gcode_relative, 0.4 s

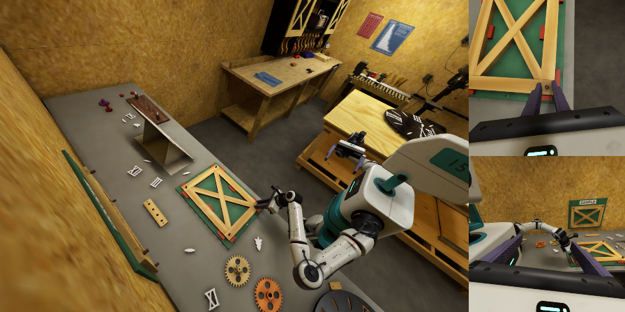R 270 14 387, -4 99 -16, 98 0 -21, 128. L 453 321 46, 45 10 -89, 20 -98 0, 26. Base. Camera 402 860 930, 33 -59 -74, -71 -67 21

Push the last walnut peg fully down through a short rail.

T2 G91 G1 X-17.7 Y-3.2 Z66.6 A-0.2 B0.1 C0.0 S37.5
